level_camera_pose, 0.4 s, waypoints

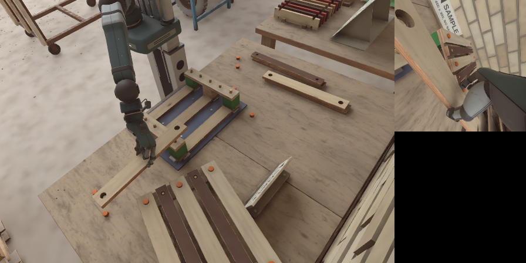R -275 730 490, -33 89 -30, 67 0 -74, 33, tips 16 14 124, 15 80 126, 7 45 63. Base. Camera 1738, -9 77 63, 99 12 0
R431682373467589470567500426033t500500500i500500500m500500500 B500500500

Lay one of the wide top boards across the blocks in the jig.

R432682373467589469567500426018t502522496i502478496 B418500500
